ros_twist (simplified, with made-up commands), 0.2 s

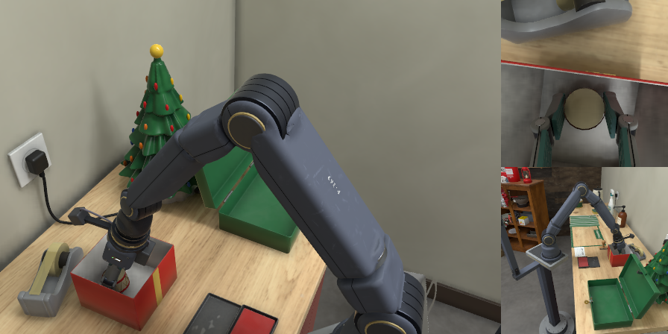R 436 345 949, 20 29 -94, 83 -56 0, 43. Camera -155 320 1659, 72 -30 -63, -35 -93 3

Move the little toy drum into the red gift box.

twist: {linear: {x: -0.009, y: -0.013, z: -0.026}, angular: {x: 0.00, y: 0.00, z: 0.00}}
gripper: {position: 0.055}
